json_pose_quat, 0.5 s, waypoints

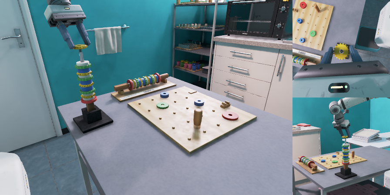R 413 319 301, 14 -48 -87, -96 -29 0, 50. Base. Camera 227 -328 389, 51 75 -42, 81 -58 -4
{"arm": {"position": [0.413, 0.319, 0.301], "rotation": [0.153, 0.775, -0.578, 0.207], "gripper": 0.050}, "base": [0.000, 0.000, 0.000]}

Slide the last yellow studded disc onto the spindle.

{"arm": {"position": [0.413, 0.319, 0.261], "rotation": [0.152, 0.775, -0.577, 0.206], "gripper": 0.040}, "base": [0.000, 0.000, 0.001]}
